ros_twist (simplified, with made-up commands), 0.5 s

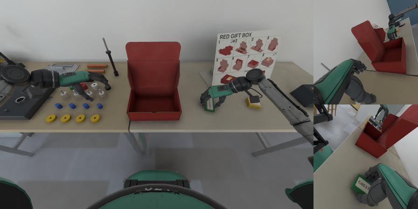R 485 -289 815, 0 1 -100, 20 98 1, 45, tips 15 13 125, 21 73 126, 3 73 125, -12 73 121, -27 69 109. L 471 264 934, 13 -33 -94, -65 69 -33, 80, tips 15 1 125, 21 -94 125, 4 -94 125, -12 -94 122, -28 -96 107. Base. Head 0 45. Camera 139 1 1276, 60 0 -80, 0 -100 0

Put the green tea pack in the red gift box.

right_twist: {linear: {x: 0.000, y: 0.000, z: 0.000}, angular: {x: 0.00, y: 0.00, z: 0.00}}
right_gripper: {position: 0.030}
right_thumb: {thumb_x: 0.000, thumb_y: 0.000, thumb_z: 0.000}
right_index: {index_x: 0.000, index_y: 0.000, index_z: 0.000}
right_middle: {middle_x: 0.000, middle_y: 0.000, middle_z: 0.000}
right_ring: {ring_x: 0.000, ring_y: 0.000, ring_z: 0.000}
right_little: {little_x: 0.000, little_y: 0.000, little_z: 0.000}
left_twist: {linear: {x: 0.004, y: 0.004, z: 0.002}, angular: {x: -0.01, y: 0.01, z: -0.03}}
left_gripper: {position: 0.080}
left_thumb: {thumb_x: 0.000, thumb_y: 0.000, thumb_z: 0.000}
left_index: {index_x: 0.000, index_y: 0.000, index_z: 0.000}
left_middle: {middle_x: 0.000, middle_y: 0.000, middle_z: 0.000}
left_ring: {ring_x: 0.000, ring_y: 0.000, ring_z: 0.000}
left_little: {little_x: 0.000, little_y: 0.000, little_z: 0.000}
cmd_vel: {linear: {x: 0.000, y: 0.000}, angular: {z: 0.000}}
head: {pan: 0.00, tilt: 0.00}
